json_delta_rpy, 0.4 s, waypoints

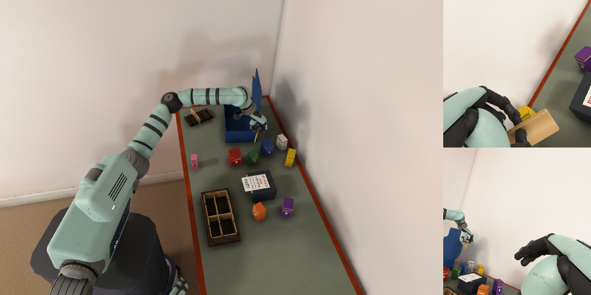R 399 -195 1070, 0 81 -59, 71 41 57, 70, tips 13 -1 105, 18 81 106, 3 81 105. L 592 523 1003, -2 -6 -100, -100 1 2, 0, tips 15 -31 90, 17 -44 92, 6 -38 53. Base. Camera 579 -418 1956, -11 65 -75, 99 16 0

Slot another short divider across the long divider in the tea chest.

{"right": {"position": {"x": 5.8, "y": 68.5, "z": -24.8}, "rotation": {"roll": -8.9, "pitch": -9.4, "yaw": 12.4}, "grip": 0.86, "thumb": {"thumb_x": 0.1, "thumb_y": -0.3, "thumb_z": -0.1}, "index": {"index_x": 0.0, "index_y": -0.4, "index_z": 0.2}, "middle": {"middle_x": 0.0, "middle_y": -0.2, "middle_z": 0.0}}, "left": {"position": {"x": -5.9, "y": -29.1, "z": -13.6}, "rotation": {"roll": 7.0, "pitch": 5.6, "yaw": -14.4}, "thumb": {"thumb_x": 1.5, "thumb_y": -8.1, "thumb_z": -4.9}, "index": {"index_x": 0.0, "index_y": 9.0, "index_z": -6.0}, "middle": {"middle_x": 0.0, "middle_y": -0.2, "middle_z": -0.7}}, "base": {"forward": 0.0, "left": -0.1, "turn_left": 0.0}}
